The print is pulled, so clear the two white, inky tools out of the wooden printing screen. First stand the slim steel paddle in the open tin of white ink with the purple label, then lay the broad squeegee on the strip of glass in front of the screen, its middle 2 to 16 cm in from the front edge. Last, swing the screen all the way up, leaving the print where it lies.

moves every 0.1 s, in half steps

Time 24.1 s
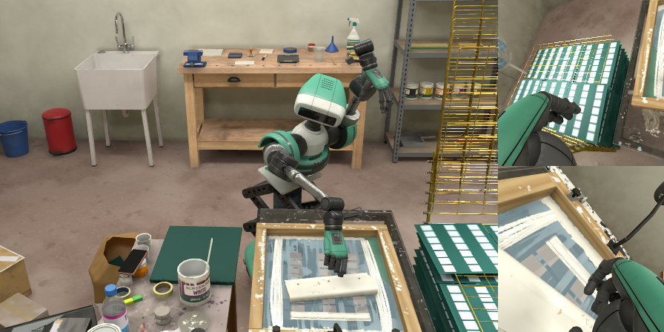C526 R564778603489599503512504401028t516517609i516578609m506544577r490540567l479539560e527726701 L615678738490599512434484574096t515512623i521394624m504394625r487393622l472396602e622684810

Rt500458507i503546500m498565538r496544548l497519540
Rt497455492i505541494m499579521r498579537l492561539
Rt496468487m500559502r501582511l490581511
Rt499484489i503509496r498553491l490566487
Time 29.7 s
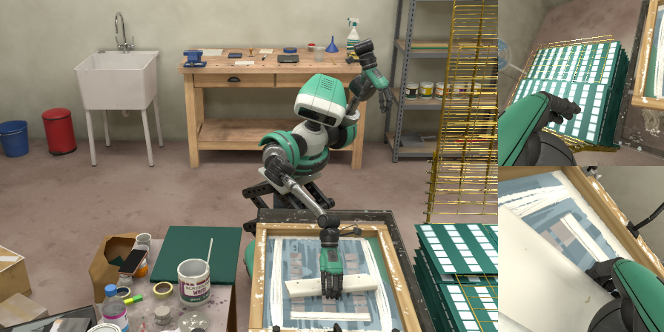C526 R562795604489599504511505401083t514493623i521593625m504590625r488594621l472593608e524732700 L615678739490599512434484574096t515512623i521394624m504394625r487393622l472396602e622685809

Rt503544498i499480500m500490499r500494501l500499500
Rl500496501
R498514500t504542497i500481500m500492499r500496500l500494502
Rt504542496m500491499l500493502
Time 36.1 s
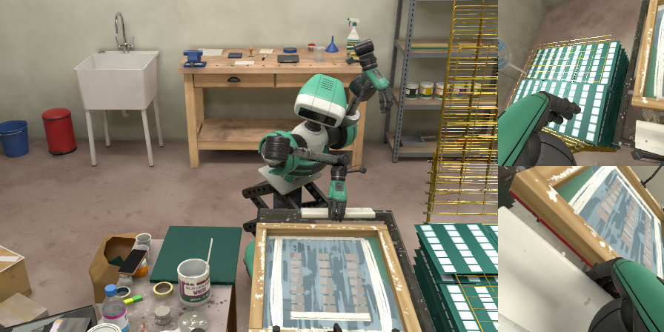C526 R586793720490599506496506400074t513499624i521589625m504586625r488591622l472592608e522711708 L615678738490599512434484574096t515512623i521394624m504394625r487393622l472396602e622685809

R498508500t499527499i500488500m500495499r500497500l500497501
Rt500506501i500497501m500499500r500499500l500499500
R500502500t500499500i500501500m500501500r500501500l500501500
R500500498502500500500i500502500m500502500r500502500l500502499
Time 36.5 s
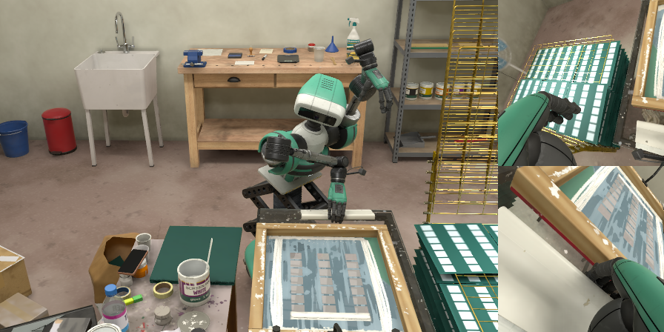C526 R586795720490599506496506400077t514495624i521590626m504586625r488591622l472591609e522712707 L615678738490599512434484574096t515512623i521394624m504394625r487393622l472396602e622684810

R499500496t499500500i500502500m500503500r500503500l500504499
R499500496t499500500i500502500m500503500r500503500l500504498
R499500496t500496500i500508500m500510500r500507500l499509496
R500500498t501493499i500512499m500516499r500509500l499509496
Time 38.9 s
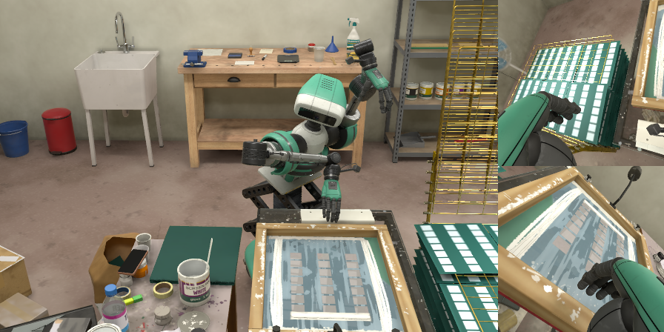C526 R577780695495599489495489401065t515507625i521587625m504587625r488589622l472594607e499717709 L615678738490599512434484574096t515512623i521394624m504394625r487393622l472396602e622684810

R492500479i500501500m500501500l500497501
hold
hold
hold
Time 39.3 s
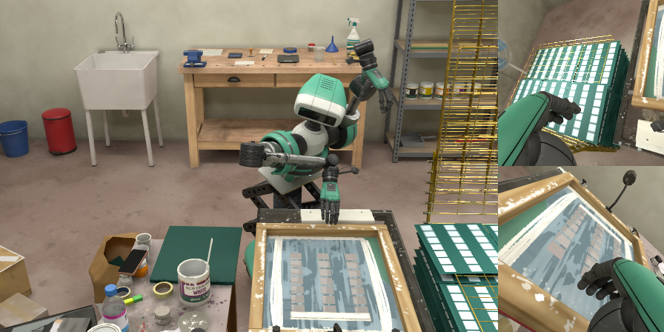C526 R576780692496599487494486401067t515506625i521588626m504588625r488589622l472591609e497718710 L615678738490599512434484574096t515512623i521394624m504394625r487393622l472396602e622684810

R498522500l500499500
R500544498
R500556498l500501500
R500558500l500501500
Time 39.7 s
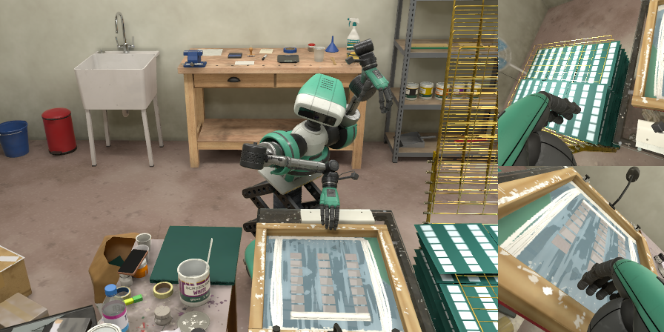C526 R576788692496599486494486401067t515506625i521588626m504588625r488589622l472590609e499719708 L615678738490599512434484574096t515512623i521394624m504394625r487393622l472396602e622684810

R500550502
R500538502
R500520500
hold
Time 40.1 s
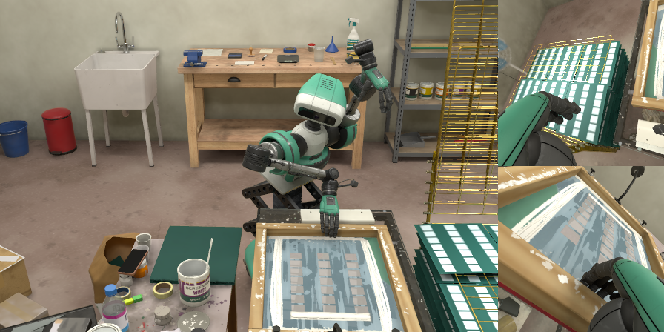C526 R576795692496599486494486401067t514506624i521588626m504588625r488589622l472591609e501720707 L615678738490599512434484574096t515512623i521394624m504394625r487393622l472396602e622684810

Rt501499500
hold
Rt501502500i500498500m500497500r500498500l500496501
Rt501508500i500492500m500492500r500492500l500490501
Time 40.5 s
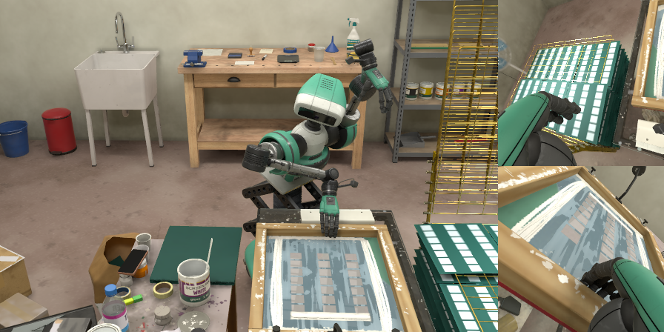C526 R576795692496599487494487401067t514506624i521588625m504588625r488589622l473590609e501720707 L615678738490599512434484574096t515512623i521394624m504394625r487393622l472396602e622684810

Rt501512500i500489500m500488500r500489500l500487500
Rt501512500i500488500m500488500r500488500l500489500
Rt501512500i500489500m500489500r500488500l500502500
Rt501511500i500501500m500501500r499500500l500505500
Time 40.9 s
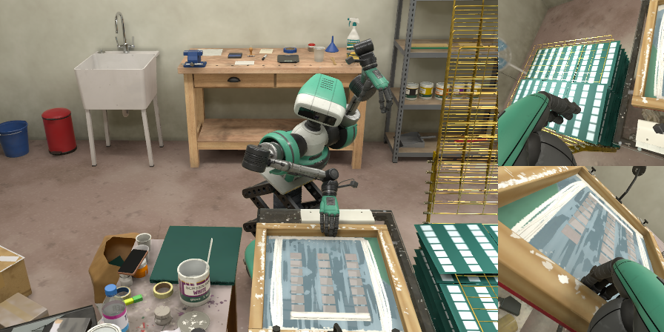C526 R576795692496599487494487401046t515516624i521577626m504577626r488577622l473579609e501721707 L615678738490599512435484574096t515512623i521394624m504394625r487393622l472396602e622684810

Rt501501500i500498499m500499499r500499499l500501500
Rt501509498i500493498m500497498r500497499l500501500
Rt502520495i500485497m500491498r500496499l500499500
Rt503528491i500481496m500489497r500495499l500499500
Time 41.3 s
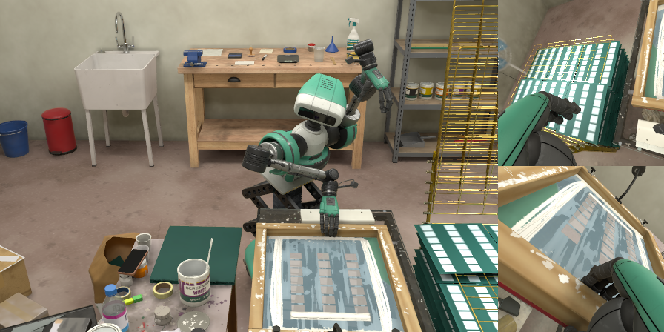C526 R576796692496599487494486401038t515523623i521576625m504576625r487577622l473583610e501721707 L615678738490599512434484574096t515512623i521394624m504394625r487393622l472396602e622684810

Rr500495499l500499500
Rt503528491i499479495m500487497
Ri499478495l500499500
Rl500499500
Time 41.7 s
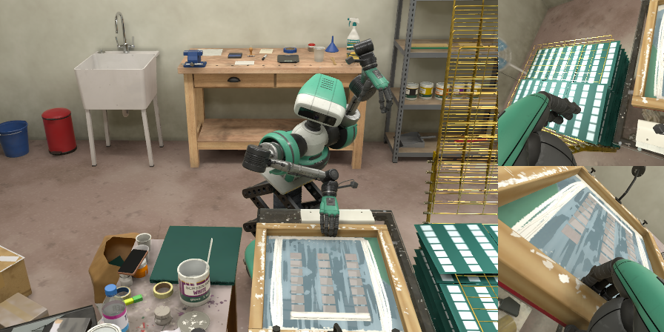C526 R576796692496599486495486401036t515524623i521575625m504576625r487577621l473581609e501721707 L615678738490599512434484574096t515512623i521394624m504394625r487393622l472396602e622684810

Rt503528491
hold
R498496500
R498488498e494506501
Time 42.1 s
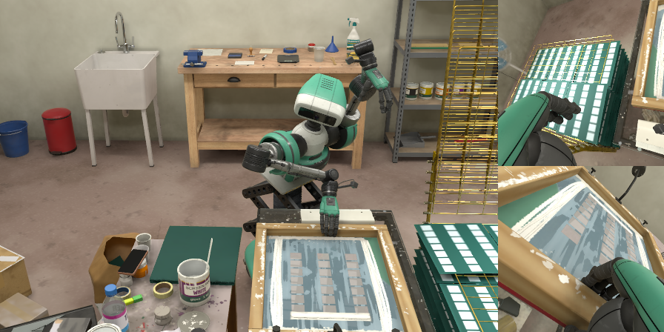C526 R576796692496599487495486401036t515524623i521575625m504575625r487576621l473581609e501721707 L615678738490599512434484574096t515512623i521394624m504394625r487393622l472396602e622684810

R500478498502500500500
R500466500504500499500t502530490i499480495l500499500
R498452500504502499500
R498442498504502501500t502530490i500482496m500490497
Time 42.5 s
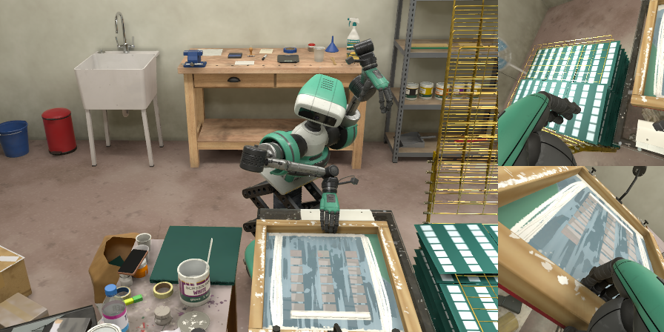C526 R576790691496599490495490401036t515523624i521574625m504574625r487575621l473580609e498721708 L615678738490599512435484574096t515512623i521394624m504394625r487393622l472396602e621685809

R499428496508500500500t502529491
R499414494510500500500
R498404490512502500500t502527491i499483496e484486513
R498400488512502500500t502526492e490486512
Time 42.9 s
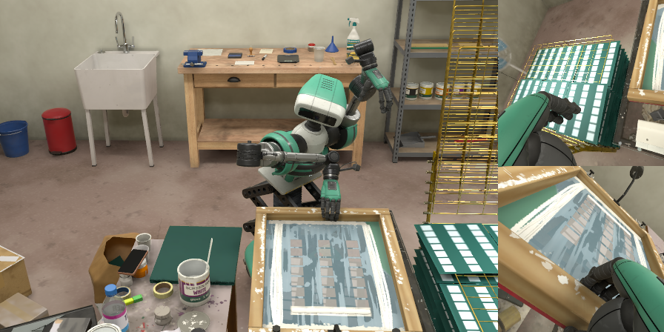C526 R576774690497600499494498400036t515523624i521574626m504574626r487575621l473580609e494718711 L615678738490599512435484574096t515512623i521394624m504394625r487393622l472396602e622684809

R497400484512500500500t502525492m501490497e494482511
R498400480512500500500e502476512
R497398478512500500500e508472511
R497400476510500500500e516470509
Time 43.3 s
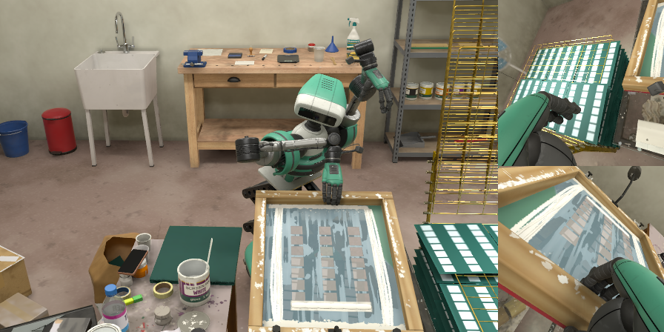C526 R576753686497599510495510401037t515523624i521574626m505575626r487576621l473580609e494714713 L615678738490599512435484574096t515512623i521394624m504394625r487393622l472396602e622685809

R498402472510502500500t502527492i499481496m500489497e520468510
R498402470510502500500e528466508
R497404466510500500500e533458513
R497404464510500500500e537450521
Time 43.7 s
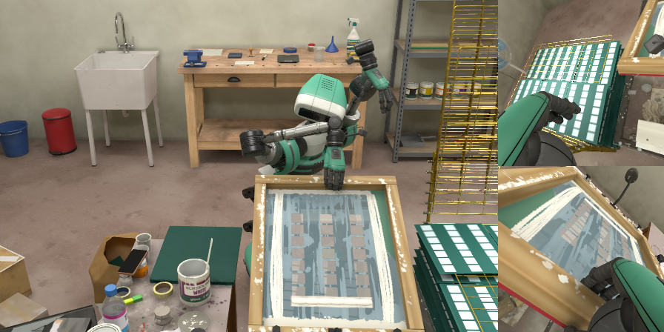C526 R575733679498598521495520402037t515523623i521575626m504575626r487576621l473580609e499706715 L615678738490599512434484574096t515512623i521394624m504394625r487393622l472396602e622684810

R496406462510502500500t501525492i500482495e548456516
R498408460510502500500t501523493r501496500
R499420464508500500500t501522494i500482495m500489496
R498436470504500501500t501523493m500488496
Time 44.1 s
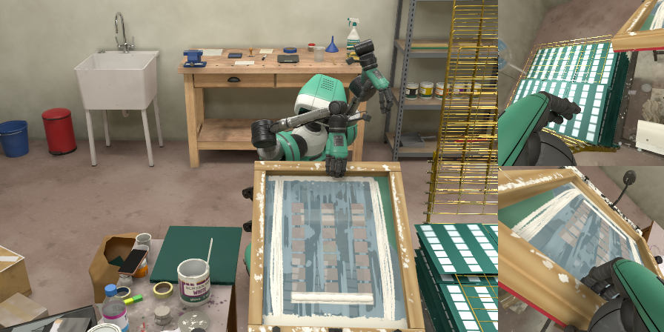C526 R575715670499595531495531405037t515524623i521575626m504576626r488577622l473580609e510699718 L615678738490599512435484574096t515512623i521394624m504394625r487393622l472396602e621685809

R499462486t502526492i499479495m500487496r500494499l500499500
R500482498t502528491i499478494
R501494504496502501500m500486495l500498500
hold
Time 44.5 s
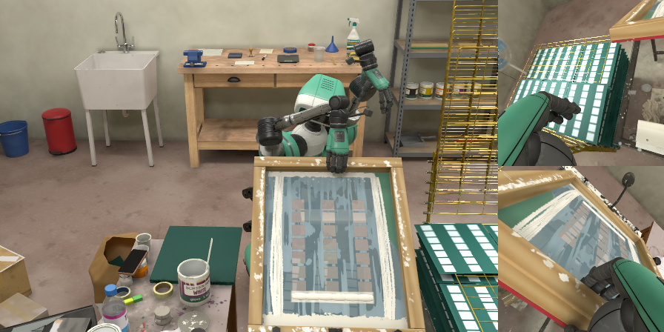C526 R574710668499594533495533406036t515524623i521576626m504576626r487577622l473581609e515697719 L615678738490599512434484574096t515512623i521394624m504394625r487393622l472396602e622685809

hold
R501488506t501521494i499483496m500489497r501495499
R501482504496500501500t500507498i500494499m500496499r500498500l500499500
R501480504494500501500t500499500i500501500m500501500r500501500l500501500
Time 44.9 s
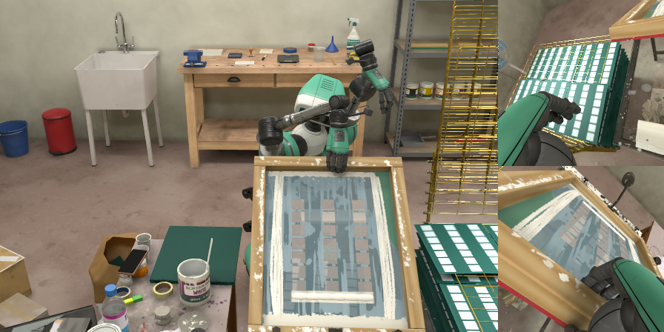C526 R574709667499594534495534406037t515524623i521576626m504577627r488578622l473581609e516697719 L615678737490599512434484574096t515512623i521394624m504394625r487393622l472396602e622685809

R499484506490502502500t500498500i500501500m500501500r500501500l500501500
R500490508484502503500r500501500l500501500
R500496510480502502500t500498500m500499499
R500500512474502501500m500498499
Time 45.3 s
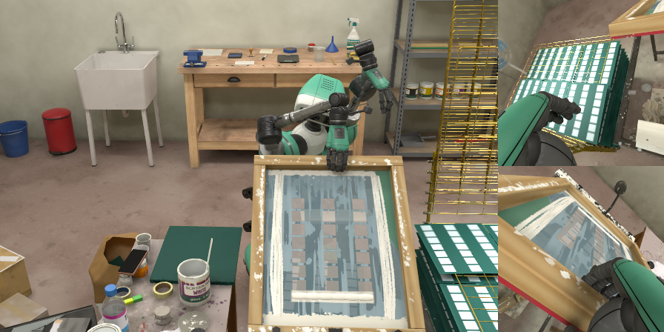C526 R574708667498597526495526404043t515523623i521581626m504580627r487581622l473585609e514696720 L615678738490599512434484574096t515512623i521394624m504394625r487393622l472396602e622685809

R500502510468502503500t500497500i500499500m500500499r500500499l500499501
R501504504462502504500
R500508498462502504500t500494500i500501499m500504499r500504499l500502501
R500510490462500504500t500492501m500503499r500504500l501501501e467512499
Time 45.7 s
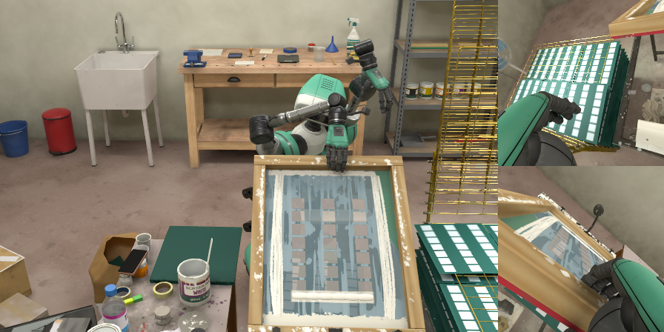C526 R574710667497600502494502400047t515519623i521582626m504580626r487582622l473587609e506696721 L615678738490599512435484574096t515512623i521394624m504394625r487393622l472396602e622685809

R500510480460500502500l500503500
R499502478462500502500t500492501i500504500m500503500r500504500l500504499
R498490482464500502500t500497500i500502500m500501500r500501500l499502499
R498476482465500501500t500495500i500505500m500505500r500505500l500505498
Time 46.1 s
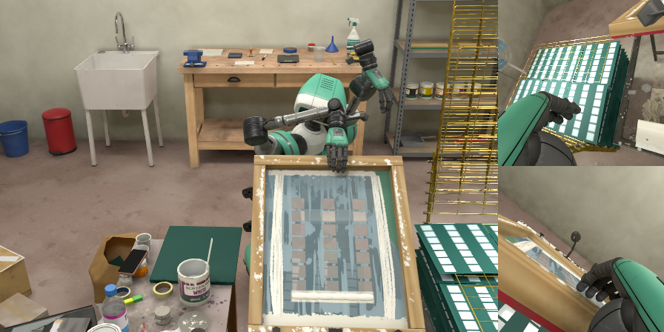C526 R574709662495597474495474404063t515506624i521585625m504584625r487587622l473590609e500698722 L615678738490599512435484574096t515512623i521394624m504394625r487393622l472396602e622684810

R497462478465500501500t500498500r500502500l500502499
R498448470468500503500m500504500l500500501
R498434464470502502500t500502501
R498424460474502501500e515488505
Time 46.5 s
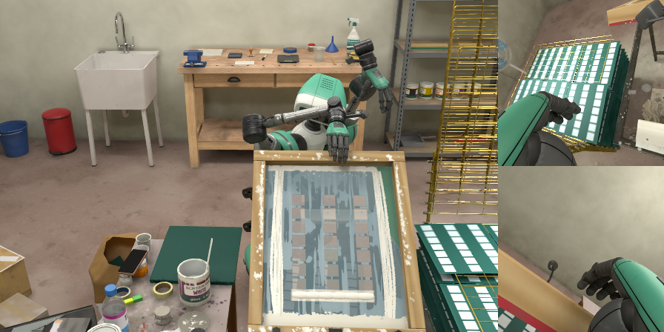C526 R574698656494588452495452412072t515501624i521588625m504588625r487589622l473591608e500696724 L615678738490599512434484574096t515512623i521394624m504394625r487393622l472396602e622684810

R497418456476500501500t501505501e519490502
R498420453476500501500t501506501
R498424453476500501500t501506501
R498428451476500501500t501506500
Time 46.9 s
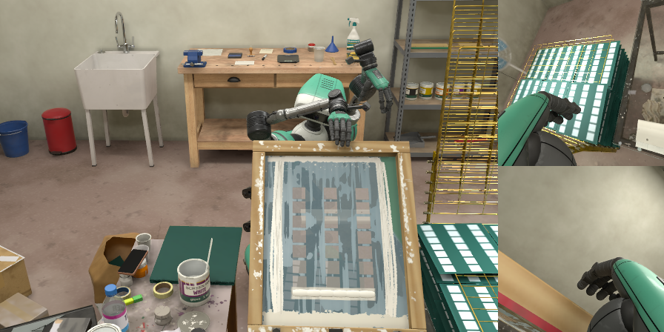C526 R573681645493578438496438422070t515503625i521588625m504588625r487589622l473589609e505693725 L615678738490599512434484574096t515512623i521394624m504394625r487393622l472396602e622684809

R498430449476500501500
R497432447476500501500
R497434447474500501500t500499500i500496500m500497500r500497500l500499500e526504488
R497440447473500499500t500504500m500499500r500493500l500495500e525508484
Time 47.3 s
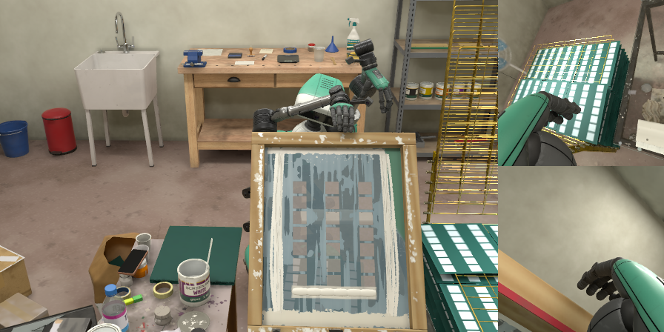C526 R573666633492566425496425434066t515506624i521587625m504588625r487588622l473589609e511692724 L615678738490599512434484574096t515512623i521394624m504394625r487393622l472396602e622684810

R497446446476500501500t500515499i499491500m500496499l499496500e528506488
R496446444476498501500t501529496i499487499m500494499l499499499e535504491
R496446442476498501500t502534494i499485499m500492499l499502498e541506489
R498452443476500501500t500491501i500505501m500500501r500503500l499506498e545512482
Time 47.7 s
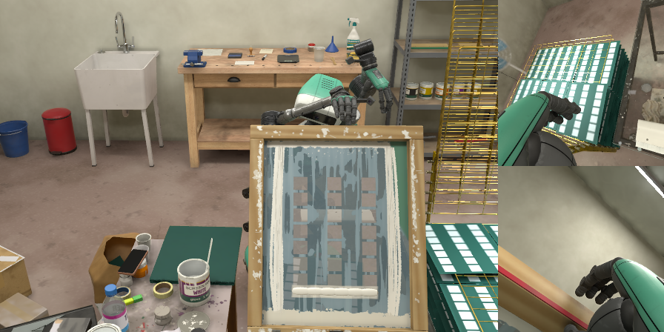C526 R572654620492552415498415448033t516530622i520573624m504582624r487582622l473582611e519693722 L615678738490599512435484574096t515512623i521394624m504394625r487393622l472396602e622685809

R500456451478500501500i501511501e545526472
R501472465485500499500t499476503e537532470
R499484478492500500500l500501500e528532476
R504484489492498500500e525534474
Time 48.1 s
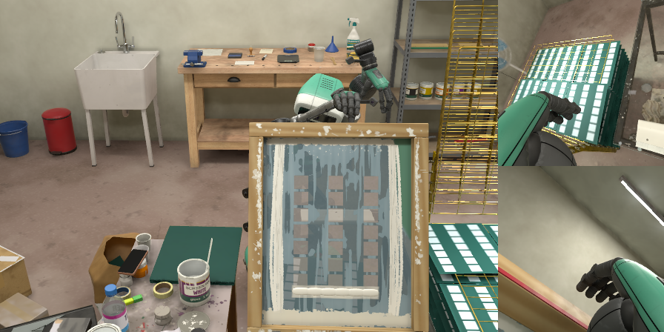C526 R572647612491543410498410457059t515510625i521584626m504584625r487585622l472587609e528698716 L615678738490599512434484574096t515512623i521394624m504394625r487393622l472396602e622684810

R498492488494500499500e525538472
R491498488e515526483
hold
hold
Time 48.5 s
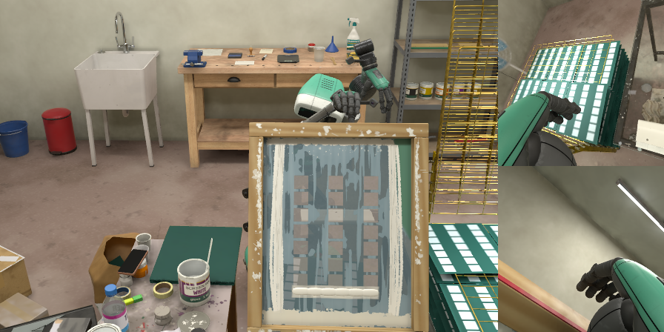C526 R571647610491541409498409459060t515509625i521584626m504584625r487585622l473587609e531704713 L615678738490599512434484574096t515512623i521394624m504394625r487393622l472396602e622684810

hold
hold
R501498504
R502498520t500494500i500506500m500506500r500506500l500505499
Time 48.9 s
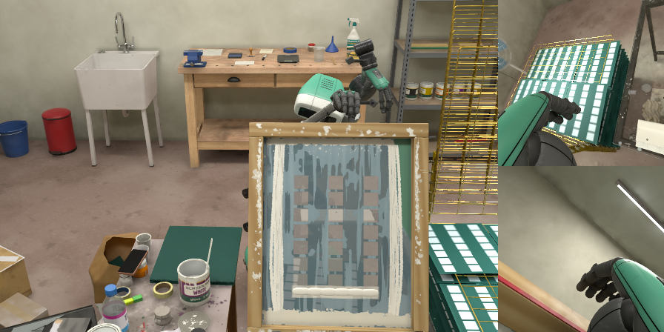C526 R571646610491540409498408460060t515509625i521584626m504584625r487585622l473587609e531704713 L615678738490599512435484574096t515512623i521394624m504394625r487393622l472396602e622684810

R502496540t500489500i500511500m500512500r500511500l500509497e460494502
R503496565t500484500i500515500m500516500r500513500l499513495e444486508
R503496581t500483498i500517498m500518499r500513500l500510496e440480515
R505498585t500488498r500510499l499510495e450484515
